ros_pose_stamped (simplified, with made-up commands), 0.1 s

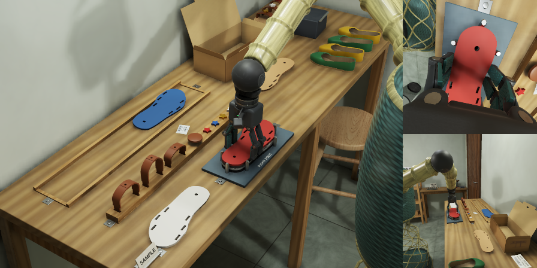R 547 -130 48, 1 1 -100, 98 -19 1, 73. Base. Camera 41 1175 1080, 36 -73 -58, -90 -44 0
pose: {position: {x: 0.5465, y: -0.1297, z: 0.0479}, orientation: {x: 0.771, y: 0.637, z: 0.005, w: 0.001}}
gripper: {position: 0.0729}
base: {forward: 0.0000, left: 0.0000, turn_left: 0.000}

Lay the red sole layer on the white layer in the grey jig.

pose: {position: {x: 0.5465, y: -0.1301, z: 0.0401}, orientation: {x: 0.771, y: 0.637, z: 0.006, w: 0.001}}
gripper: {position: 0.0642}
